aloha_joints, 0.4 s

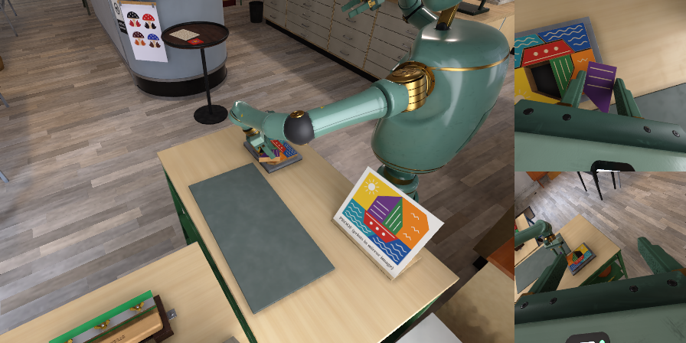R joints 88 55 -40 137 -127 92 21, 417 -129 479, 65 57 -50, 61 -79 -12, 110. L joints 75 57 -88 74 146 -111 90, 424 357 88, -41 -34 -85, -64 77 0, 44. Torso joints 362. Base. Camera -84 1096 849, 44 -56 -70, -79 -61 -1
[1.312, 0.989, -1.530, 1.295, 2.545, -1.934, 1.576, 0.40, 1.541, 0.952, -0.703, 2.384, -2.213, 1.597, 0.366, 1.00, 0.362, 0.000, 0.000, 0.000]

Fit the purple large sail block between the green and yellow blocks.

[1.295, 0.856, -1.496, 1.184, 2.480, -1.634, 1.824, 0.36, 1.541, 0.951, -0.702, 2.385, -2.213, 1.597, 0.367, 1.00, 0.362, 0.000, 0.000, 0.000]
